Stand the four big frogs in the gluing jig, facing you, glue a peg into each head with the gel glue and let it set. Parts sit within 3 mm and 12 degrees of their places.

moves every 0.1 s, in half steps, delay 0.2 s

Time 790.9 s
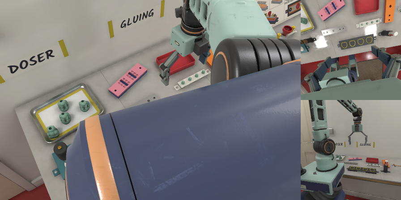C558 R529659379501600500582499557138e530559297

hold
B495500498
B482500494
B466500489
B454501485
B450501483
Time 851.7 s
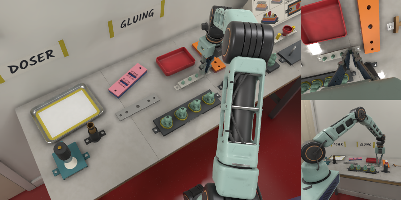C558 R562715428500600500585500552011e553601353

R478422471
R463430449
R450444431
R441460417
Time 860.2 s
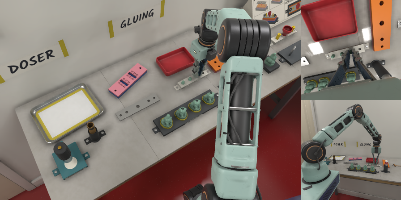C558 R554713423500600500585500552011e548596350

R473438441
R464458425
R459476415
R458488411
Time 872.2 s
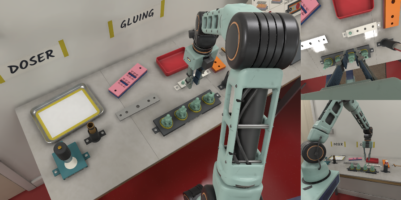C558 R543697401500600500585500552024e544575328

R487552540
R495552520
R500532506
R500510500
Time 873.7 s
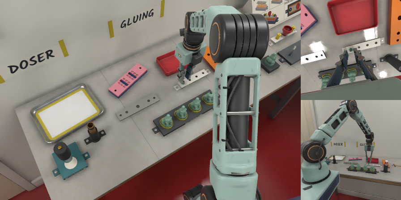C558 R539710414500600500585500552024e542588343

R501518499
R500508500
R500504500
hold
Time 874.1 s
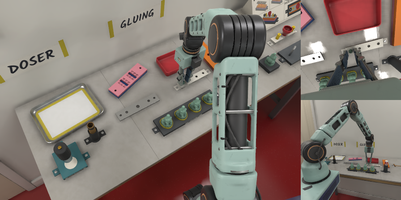C558 R539715414500600500585500552024e542590345

R500500500500500500483
hold
hold
hold
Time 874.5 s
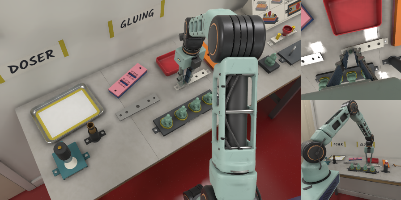C558 R539715414500600500585500552024e542590345

hold
hold
hold
hold
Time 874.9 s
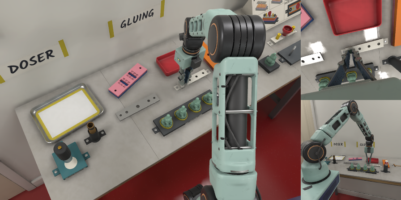C558 R539715414500600500585500552010e542590345

R501470499
R504440496
R515422487
R530426476
R551444463
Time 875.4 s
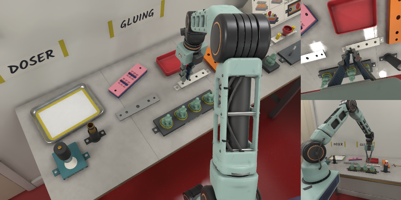C558 R540706413500600501585500552010e542587342

R566466450
R575488444
R572502447
R553510462
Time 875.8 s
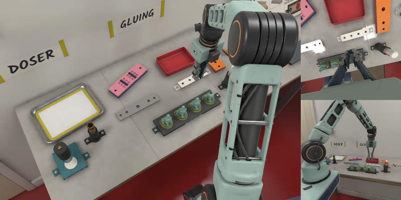C558 R552696404500600501585500552010e547578332

R532514475
R512512490
hold
hold
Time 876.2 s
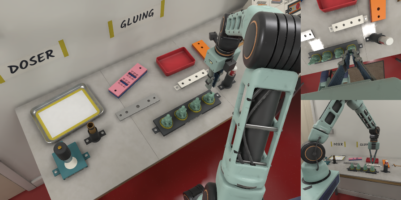C558 R561698396500600500585500552010e551575327

R500500500
hold
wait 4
R505506491
R511512483
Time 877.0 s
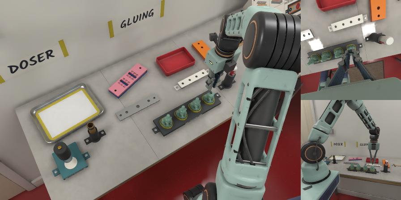C558 R562698396500600500585500552010e551575327

R508510486
R504508496
R500508500
R500508500
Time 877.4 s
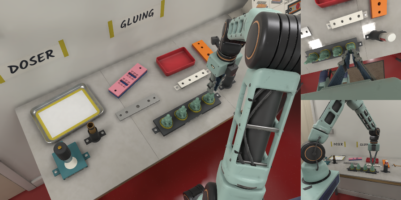C558 R563700394500600500585500552010e552575327

R500506500
R500508500
R500516500
R500522500
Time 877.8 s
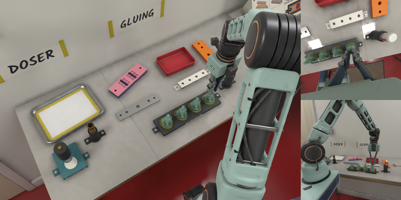C558 R563701394500600500585500552010e552575327

R500524500
hold
hold
hold
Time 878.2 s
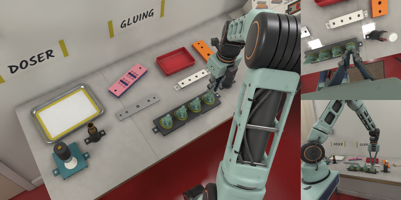C558 R563702393500600500585500552011e552575328

R499500501
R496480504
R492474512
R488482519
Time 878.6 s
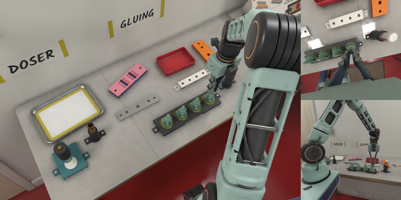C558 R563701394500600500585500552010e552575327

R491496519
hold
hold
hold
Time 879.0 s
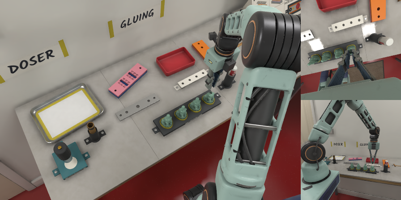C558 R561698397500600500585500552010e551575328

hold
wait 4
R500502500497500497500
R500502497493500493500
R501504496491500495500
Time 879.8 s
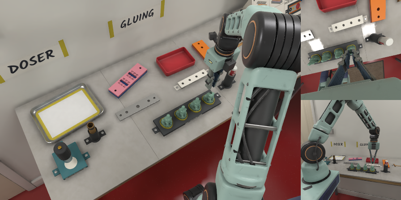C558 R561698397500600500585500552010e551575328

R503502497493500496500
hold
R500502500499500499500
hold
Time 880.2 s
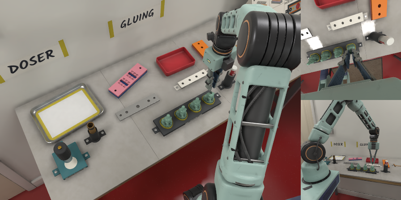C558 R562698396504600495585500552010e549577330

hold
hold
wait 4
R505506491
R509510484
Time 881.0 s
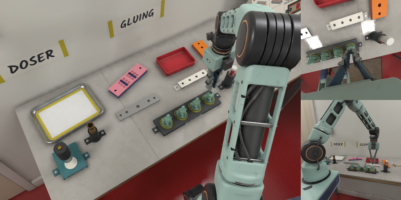C558 R562699396504600494585499552010e549577330

R510510487
R504508496
R500508500
R499508501
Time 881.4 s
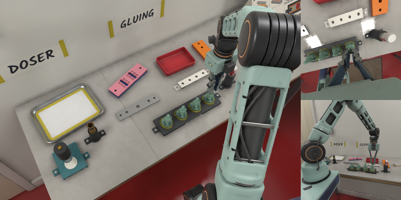C558 R563700394504600494585500552010e550576330

R500506500
R500508500
R500512500
R500516500
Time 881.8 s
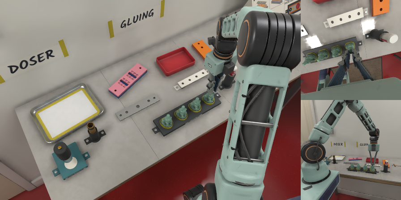C558 R563702394504600494585500552010e550577331

R500510500
hold
hold
R500506500500500500513
hold
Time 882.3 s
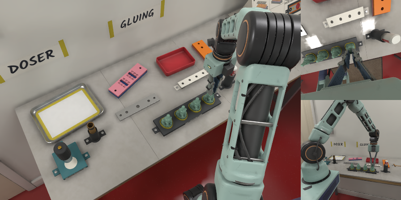C558 R563704394504600494585500552010e550578332

hold
hold
hold
R500500500
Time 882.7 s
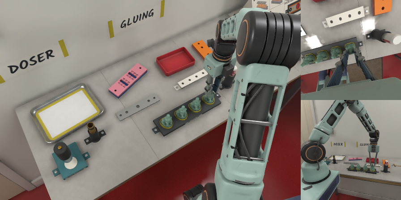C558 R563704394504600494585500552024e550578332

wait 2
R500474500500500500540
R497448500500500500540
R486432495500500500540
R473434491500500500540
R463450487500500500540
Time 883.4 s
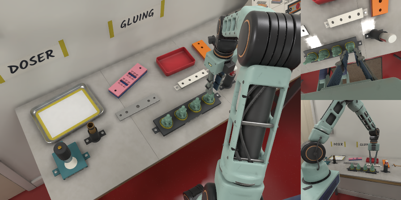C558 R563699394504600494585499552024e550576329

R460468487497500500540
R473484491497500500540
R489494498500500500540
R499500499500500500530
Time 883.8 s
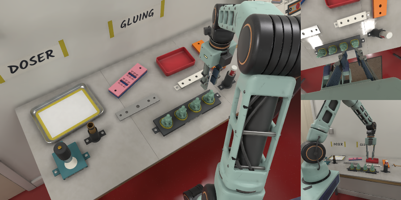C558 R556688391504600494585499552037e546571322

hold
hold
hold
hold
